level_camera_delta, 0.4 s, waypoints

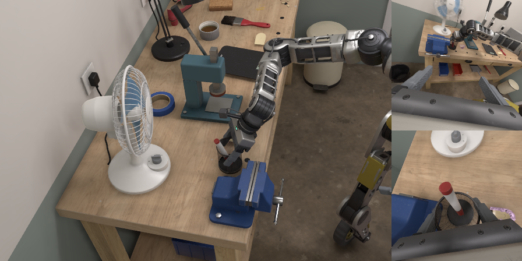R -23 1081 926, -55 83 -7, -12 0 99, 75. L 386 907 678, -71 45 55, 55 -13 82, 110. Camera 1147, -8 72 69, 99 11 0

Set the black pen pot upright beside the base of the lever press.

R502479504500500500496
